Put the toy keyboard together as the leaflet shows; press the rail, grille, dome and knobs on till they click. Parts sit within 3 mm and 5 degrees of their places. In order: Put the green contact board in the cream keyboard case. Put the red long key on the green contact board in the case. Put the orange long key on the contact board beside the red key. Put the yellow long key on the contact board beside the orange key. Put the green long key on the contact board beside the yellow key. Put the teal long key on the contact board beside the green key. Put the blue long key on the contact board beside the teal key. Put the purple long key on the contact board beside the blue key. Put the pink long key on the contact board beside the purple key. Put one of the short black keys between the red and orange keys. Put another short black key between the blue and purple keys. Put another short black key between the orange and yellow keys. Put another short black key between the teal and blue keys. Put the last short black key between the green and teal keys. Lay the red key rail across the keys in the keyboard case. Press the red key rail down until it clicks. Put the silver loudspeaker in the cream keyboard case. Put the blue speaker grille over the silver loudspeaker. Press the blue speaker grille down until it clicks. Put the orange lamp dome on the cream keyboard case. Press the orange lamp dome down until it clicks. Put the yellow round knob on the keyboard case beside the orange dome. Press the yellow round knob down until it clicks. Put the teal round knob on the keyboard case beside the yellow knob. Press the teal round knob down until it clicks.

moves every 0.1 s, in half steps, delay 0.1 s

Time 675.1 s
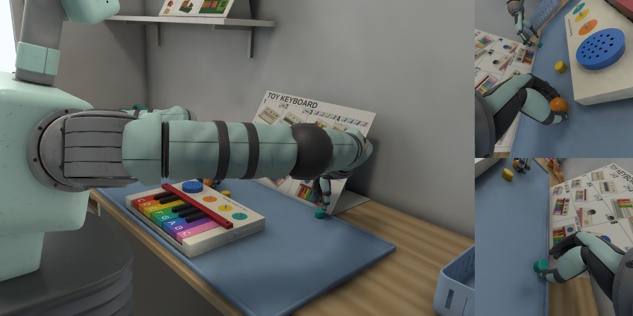C518 R560606486500600500482500598034t513516604i518562605m503563605e530546402 L484613528500600500406500534027t513483604i518444605m504443605e390572541

L497492499t501483496m500505498
L497476499t501487497i500509498
L499456496t501490498i500508498m500504499
L501434485
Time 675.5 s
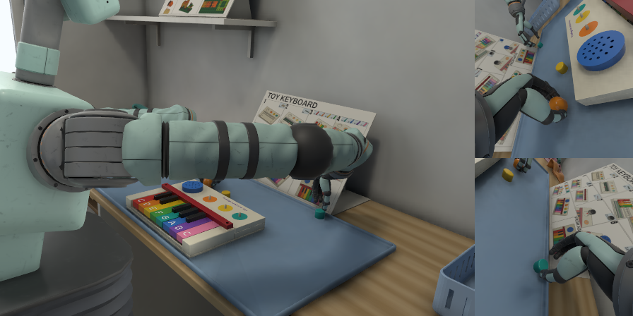C518 R560606486500600500482500598034t513516604i518562605m503563605e530546402 L484611528500600500406500534024t512480604i518444605m503443605e390571541

L502424468
R497496497 L503450435t501488498
L508480411t501487497i499509498
L510494399t502485496i499510497m501505498
